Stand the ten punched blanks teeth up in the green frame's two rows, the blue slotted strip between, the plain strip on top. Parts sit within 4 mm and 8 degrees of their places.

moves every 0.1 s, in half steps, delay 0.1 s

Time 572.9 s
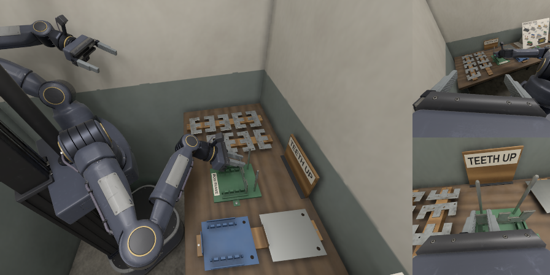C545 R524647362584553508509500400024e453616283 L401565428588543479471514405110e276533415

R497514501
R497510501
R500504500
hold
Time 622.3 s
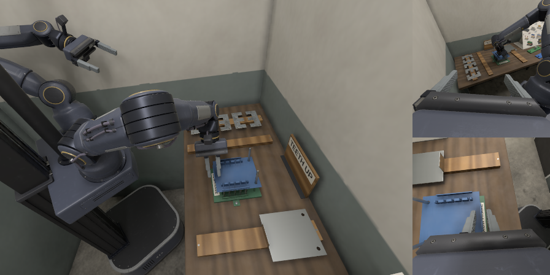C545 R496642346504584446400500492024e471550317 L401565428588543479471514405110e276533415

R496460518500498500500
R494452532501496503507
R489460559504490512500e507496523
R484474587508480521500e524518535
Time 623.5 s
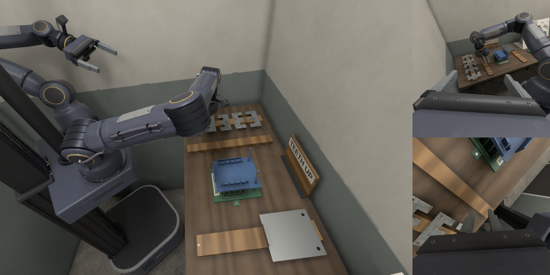C545 R485638405476594475457466416031e486571344 L401565429588543480471514405110e276533415

R473528628545436536500
R475526620544440531500
R476526612541450524500
R479524596530464516500
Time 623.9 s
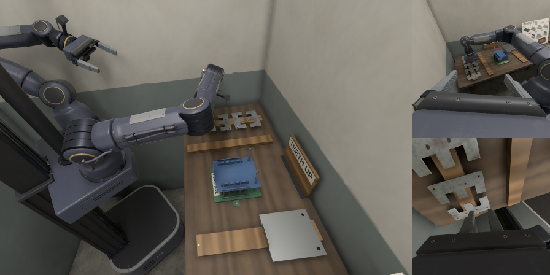C545 R480644431461592489503489401031e487585360 L401565429588543480471514405110e276533415

R485520577520478509500
R489514558511488504500
R492510537
R494508523
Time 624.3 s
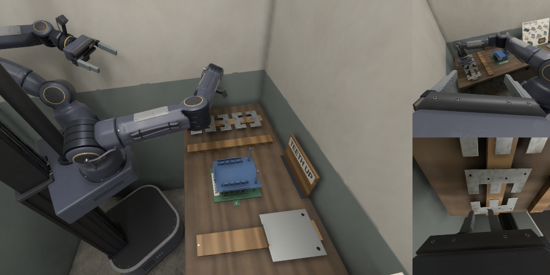C545 R477648444458590493514499401031e484590371 L401565429588543479471514405110e276533415

hold
R499500502
hold
hold
R500508500
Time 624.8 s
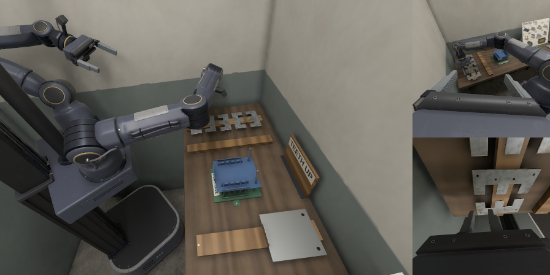C545 R477648445458591494514500401031e484590373 L401565429588543479471514405110e276533415

R501518498
R501526498
R501528498
R496528499
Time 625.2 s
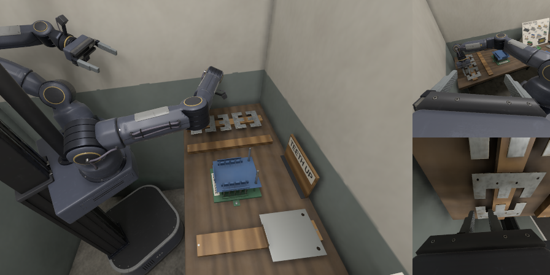C545 R477653445458591494514499401031e484593373 L401565429588543479471514405110e276533415

R492526498
R492522498e499520496
R495516496502500501469
R496510499
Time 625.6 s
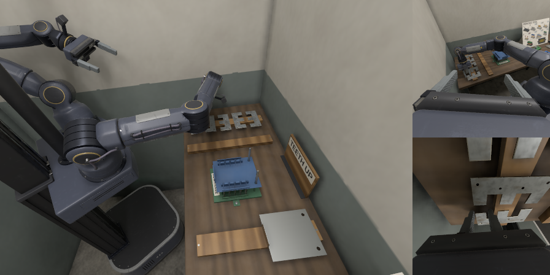C545 R476658445458591494514500401031e484596373 L401565429588543479471514405110e276533415

hold
hold
hold
hold
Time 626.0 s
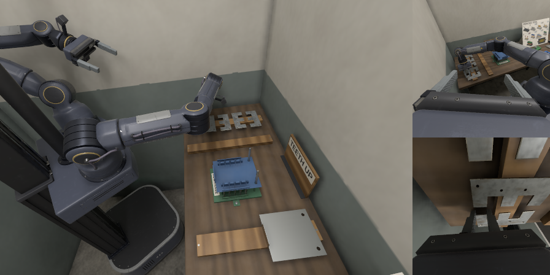C545 R476659445458590494514500401024e484597372 L401565429588543479471514405110e276533415

R499496497
R499484497
R502470494499500497500
R509452473501500492500
R519438449501500484500
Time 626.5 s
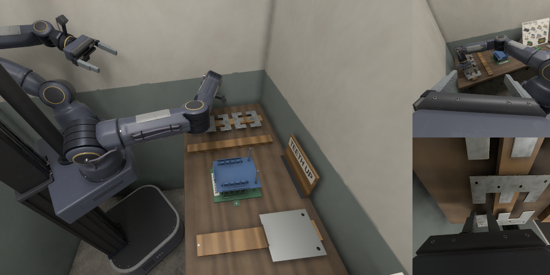C545 R477654443460592494514500401024e485593370 L401565429588543479471514405110e276533415

R536432417503500465500
R550434394503500446500e510410381
R556442382505502432500e496404366
R558446376507502427500e479400367
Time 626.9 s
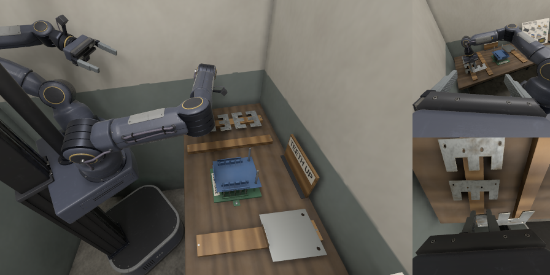C545 R487641423494600498513499401024e487576347 L401565429588543479471514405110e276533415

R558452376507502427500e462402374
R560458375505502426500e450414383
R562462375505502426500e441428390
R563464378507502427500e436444399
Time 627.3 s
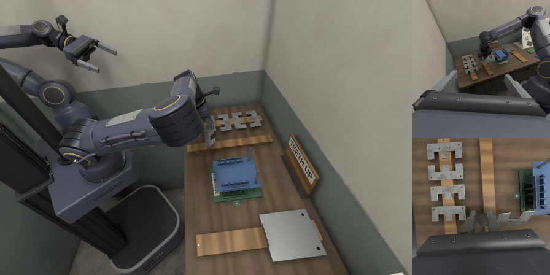C545 R500632398546589503510498401024e477557321 L401565428588543479471514405110e276533415

R565470378507502427500e441466405
R563474386508500431500e449496412
R563480397507500439500
R559488410505500451500
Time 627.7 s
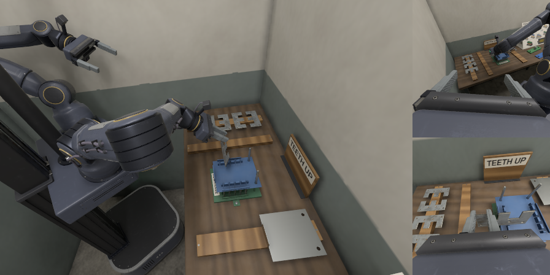C545 R513627374582557508509500400024e466555302 L401565428588543479471514405110e276533415

R555500430502500467500
R545508452500500481500
R536512474
R523512489499500496500
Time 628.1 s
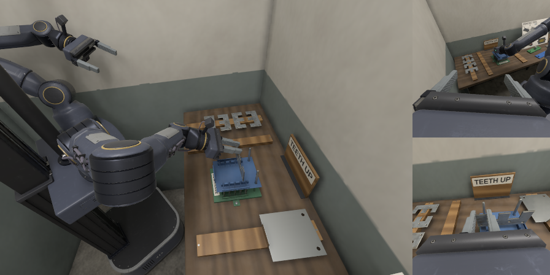C545 R523629363590543508509500400024e462560294 L401565428588543479471514405110e276533415

R511506497
R503500499
hold
hold
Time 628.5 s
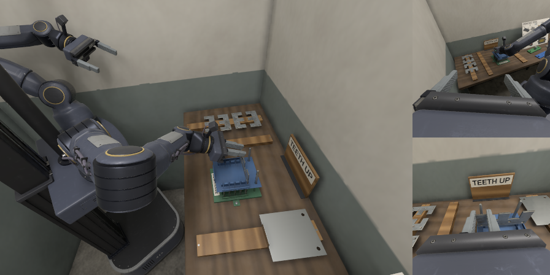C545 R525630362590542508509500400024e462561293 L401565428588543479471514405110e276533415

R499504502
R499510502
R499516502
R498518499
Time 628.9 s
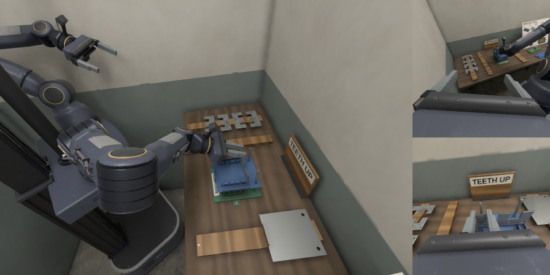C545 R525632362590542508509500400024e463564293 L401565428588543479471514405110e276533415

R497518501
R497514501
hold
hold
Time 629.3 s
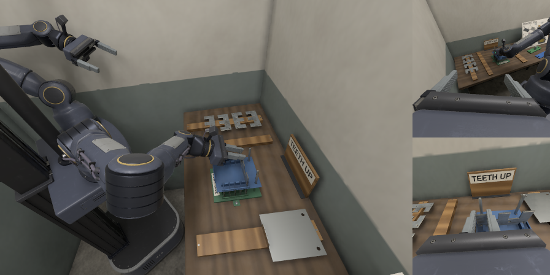C545 R525635362590542508509500400024e464567293 L401565428588543479471514405110e276533415

R498500499500500500511
hold
hold
hold
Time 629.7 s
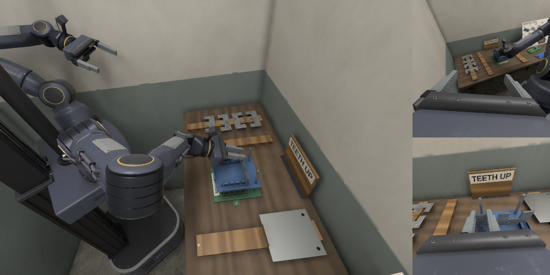C545 R525635362590542508509500400035e464567293 L401565428588543479471514405110e276533415

hold
R491490501
R480478502
R464464507493498502500
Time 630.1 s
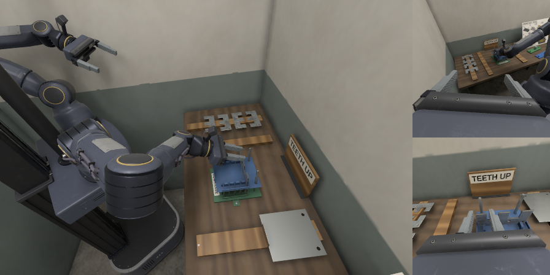C545 R523633362590542508509500400035e464565293 L401565428588543479471514405110e276533415

R449458521482492503497
R440462548459480503500
R438478572433466505500
R446494587415454510500e537442611
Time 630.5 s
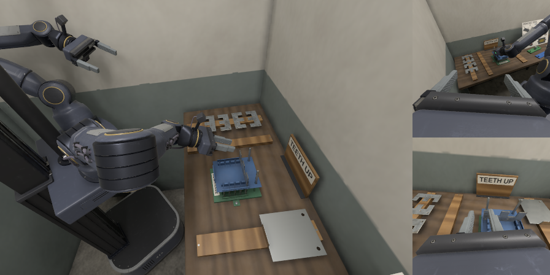C545 R512626371588546508523474406032e466552304 L401565428588543480471514405110e276533415

R455504591406448511500e536456615
R462512591403442512500e530468613
R466518590408438512500e524478607
R466522592410434512500e521488604
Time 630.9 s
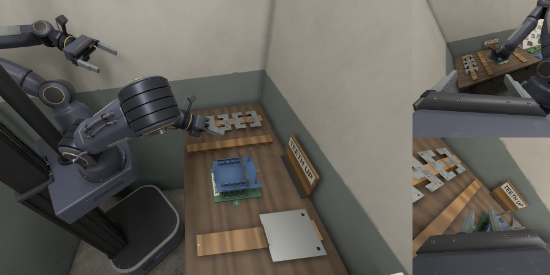C545 R504629389581558507555429457032e472545327 L401565428588543480471514405110e276533415

R467524594410430512500e517496602
R469526593412428513500e512502597
R471526594416424512500e508506591
R474528592420422514500e503510585
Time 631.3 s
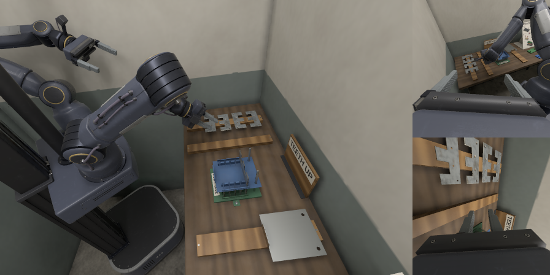C545 R497634408572569505564431535032e475545347 L401565429588543480471514405110e276533415

R474528592422418514500e502514583
R476530591424416515500e501520580
R477530589428416514500e500526578
R477532589437422513500e498532575
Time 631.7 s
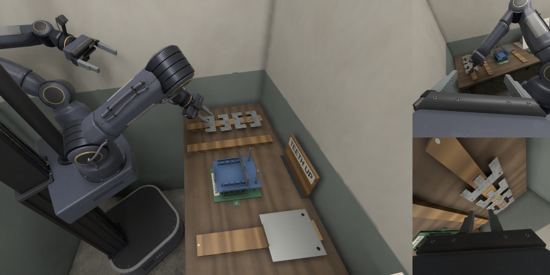C545 R493640425563578504536467587032e475548360 L401565429588543480471514405110e276533415

R479532584450434511500e498536571
R483528570468454506500
R486522556482472504500
R490514537493488502500
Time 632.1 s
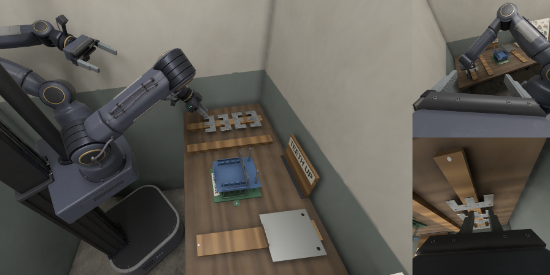C545 R489647443555583503496499600032e474556378 L401565429588543480471514405110e276533415

R493508521498496499500
hold
R499500502500500500500
hold
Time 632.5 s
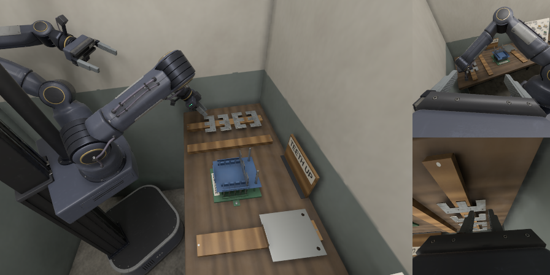C545 R488648446555583503494500600032e474558380 L401565429588543479471514405110e276533415

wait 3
R499498497
R499498496
hold
hold
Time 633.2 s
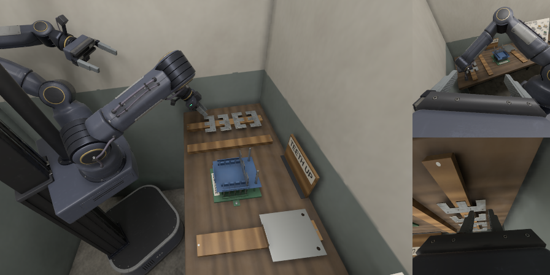C545 R488648446555583503494500600032e474558380 L401565429588543479471514405110e276533415

hold
R496508499
R494518498
R494526498
R496528499
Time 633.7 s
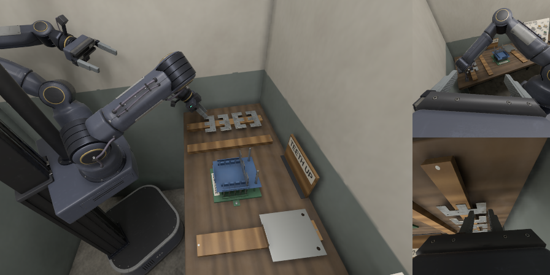C545 R488652446555584503494500600032e474560381 L401565429588543479471514405110e276533415

R503528499
R507526498
R507522498
R507516498500500500468
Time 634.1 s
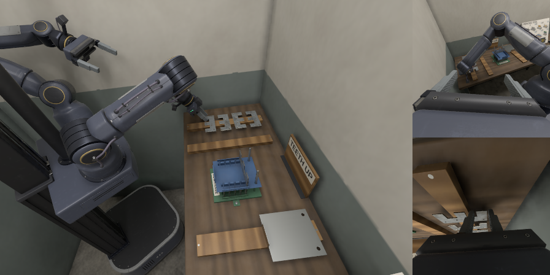C545 R489657446555583503494500600032e475563383 L401565429588543479471514405110e276533415

R503510499
R501502498
hold
R499496497
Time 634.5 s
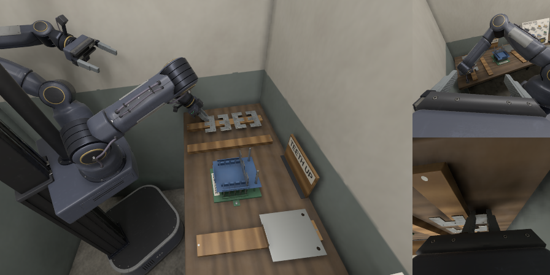C545 R489659446555584503494500600024e475564383 L401565429588543479471514405110e276533415

R499486497
R500470494503502499500
R505446478507508498500e502468467
R512426458513518498500
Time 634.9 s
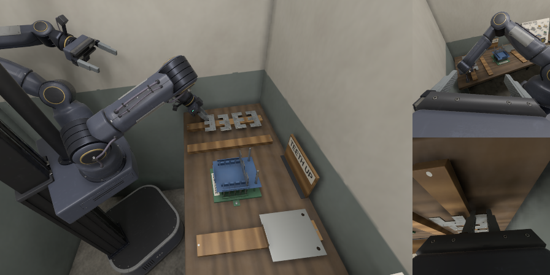C545 R490653444555583504496498600024e475560380 L401565429588543479471514405110e276533415

R519422428529540495500
R528422402547564492500
R533436387559580492500e496444391
R534446383566584492500e490452389
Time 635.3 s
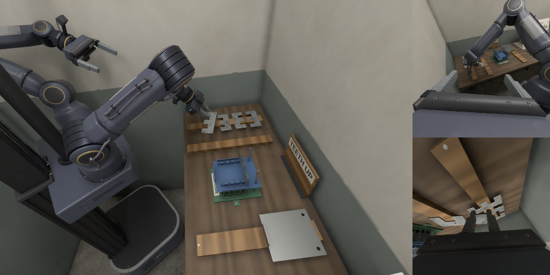C545 R495638427560580505534469589024e475547361 L401565429588543479471514405110e276533415

R534454377573590490500e483456385
R535458375577588490500e472458386
R534466378576584491500e465464389
R535468375580584493500e454466390
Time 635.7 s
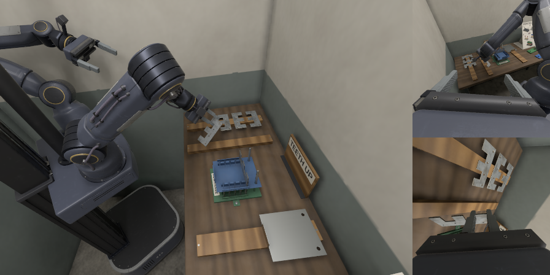C545 R503630401568573506569433527024e469539337 L401565429588543479471514405110e276533415

R535472375583582491500e446470394
R535476375585578492500e438476400
R536480373587578493500
R536486373589574493500
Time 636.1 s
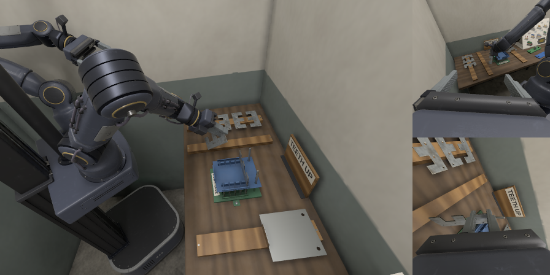C545 R510625375576565507558438447024e457533315 L401565428588543479471514405110e276533415

R535490375589570493500e433502409
R535496375589568493500
R533502380573556495500
R529510394554540495500
